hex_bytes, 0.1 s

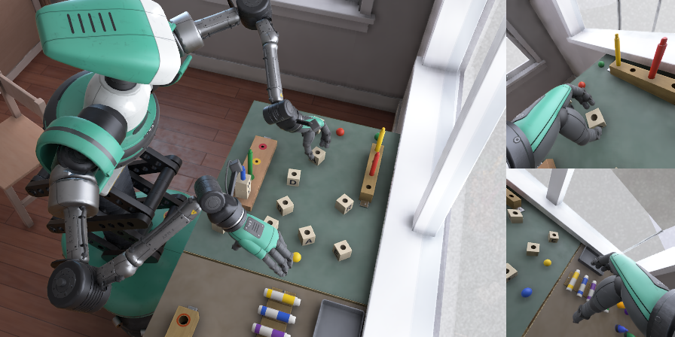R 27 982 557, 0 100 0, 95 0 -31, 96, tips 15 -12 123, 21 106 124, 4 106 125, -13 107 122, -28 104 102. L 198 1113 976, 23 95 -20, -65 0 -76, 46, tips 15 -16 124, 24 -77 125, 6 -77 125, -10 -41 66, -21 -39 60. Base. Camera 1157, 1 78 63, 100 -1 0

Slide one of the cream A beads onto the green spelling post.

8008008008008008000008008008008008008008008008008008008008008008007F480182980080080089C7FF7DF80080081A80080081A800800800800800800800800800800
